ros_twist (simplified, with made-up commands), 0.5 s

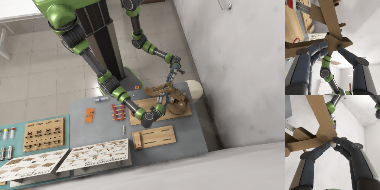R 625 51 1067, -48 88 0, -62 -34 71, 4, tips 0 -12 145, 12 8 146, -12 9 146. L 566 151 1048, 48 -88 0, 23 12 97, 24, tips 0 21 145, 12 -20 146, -12 -20 146. Base. Camera 846 -325 2096, -29 23 -93, 64 77 -1

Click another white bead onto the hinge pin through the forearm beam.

right_twist: {linear: {x: -0.002, y: 0.004, z: 0.000}, angular: {x: 0.00, y: 0.00, z: 0.00}}
right_gripper: {position: 0.000}
right_thumb: {thumb_x: 0.000, thumb_y: 0.000, thumb_z: 0.000}
right_index: {index_x: 0.000, index_y: 0.000, index_z: 0.000}
right_middle: {middle_x: 0.000, middle_y: 0.000, middle_z: 0.000}
left_twist: {linear: {x: 0.000, y: 0.000, z: 0.000}, angular: {x: 0.00, y: 0.00, z: 0.00}}
left_gripper: {position: 0.024}
left_thumb: {thumb_x: 0.000, thumb_y: 0.000, thumb_z: 0.000}
left_index: {index_x: 0.000, index_y: 0.000, index_z: 0.000}
left_middle: {middle_x: 0.000, middle_y: 0.000, middle_z: 0.000}
cmd_vel: {linear: {x: 0.000, y: 0.000}, angular: {z: 0.000}}
